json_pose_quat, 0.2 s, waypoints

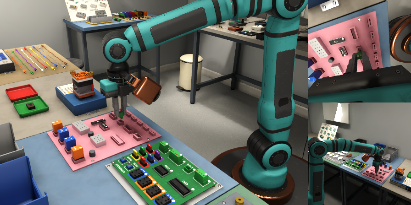R 655 -87 50, 0 0 -100, -98 -21 0, 16. Camera 838 751 512, -30 -84 -45, -94 34 0
{"arm": {"position": [0.655, -0.087, 0.050], "rotation": [0.001, 0.779, -0.627, 0.000], "gripper": 0.016}}

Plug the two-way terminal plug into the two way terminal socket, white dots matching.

{"arm": {"position": [0.642, -0.050, 0.073], "rotation": [0.001, 0.650, -0.760, 0.000], "gripper": 0.000}}
